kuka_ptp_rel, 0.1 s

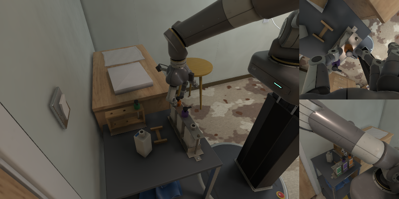R joints -53 60 -74 127 48 70 53, 464 -64 1007, -5 -5 -100, -71 -70 7, 37, tips 0 -32 176, 30 115 165, 0 29 178, -30 118 163. Torso joints 892. Base. Camera 636 487 1461, -6 -78 -62, -99 13 -7

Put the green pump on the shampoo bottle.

PTP_REL {A1 -0.70, A2 -2.32, A3 -1.37, A4 -0.62, A5 -3.20, A6 0.06, A7 -2.39}
GRIP(41.9)
SET_ring({ring_x 0.0, ring_y 0.4, ring_z -1.6})
